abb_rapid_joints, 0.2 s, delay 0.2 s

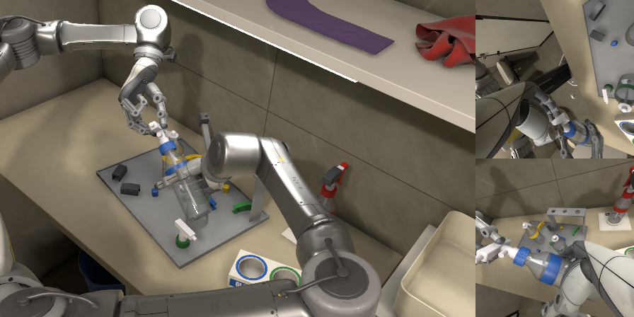R joints 84 54 -75 105 -74 54 -99, 495 35 253, -54 60 -60, 80 14 -58, 75, tips 11 4 134, 25 96 135, 7 95 135, -12 95 131. L joints 73 65 -61 89 -41 97 -12, 523 145 326, -6 -90 -44, 79 -31 53, 11, tips 16 -36 134, 26 -63 135, 7 -63 135, -11 -47 60. Torso joints 713. Base. Camera 29 -606 976, 55 55 -63, 76 -65 10
T_ROB_R: MoveAbsJ [84.4,53.7,-75.2,105.2,-74.0,53.5,-99.0], vmax, fine, tool0;
T_ROB_R: g_MoveTo 75.3;
T_ROB_R: Set_thumb [10.9,3.9,133.8];
T_ROB_R: Set_index [24.9,96.1,135.5];
T_ROB_R: Set_middle [6.7,94.6,135.0];
T_ROB_R: Set_ring [-11.8,94.6,131.0];
T_ROB_L: MoveAbsJ [72.9,64.5,-60.7,89.4,-40.7,96.8,-11.8], vmax, fine, tool0;
T_ROB_L: g_MoveTo 10.8;
T_ROB_L: Set_thumb [16.2,-36.0,134.1];
T_ROB_L: Set_index [25.7,-62.9,134.8];
T_ROB_L: Set_middle [6.8,-63.2,135.3];
T_ROB_L: Set_ring [-10.7,-47.0,60.1];
Set_torso [713.1];
Set_base [0.0,0.0,0.0];

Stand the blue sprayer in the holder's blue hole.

T_ROB_R: MoveAbsJ [84.3,55.7,-73.4,102.8,-70.7,56.3,-103.5], vmax, fine, tool0;
T_ROB_R: g_MoveTo 72.2;
T_ROB_R: Set_thumb [11.1,7.0,133.8];
T_ROB_R: Set_index [24.8,95.5,135.6];
T_ROB_R: Set_middle [6.6,94.9,135.0];
T_ROB_R: Set_ring [-11.7,94.6,131.2];
T_ROB_L: MoveAbsJ [72.9,64.5,-60.7,89.4,-40.6,96.7,-11.8], vmax, fine, tool0;
T_ROB_L: g_MoveTo 0.0;
T_ROB_L: Set_thumb [11.2,-56.4,126.9];
T_ROB_L: Set_index [23.6,-51.6,130.6];
T_ROB_L: Set_middle [6.2,-55.5,131.9];
T_ROB_L: Set_ring [-10.7,-46.4,60.2];
Set_base [-0.1,0.0,0.0];
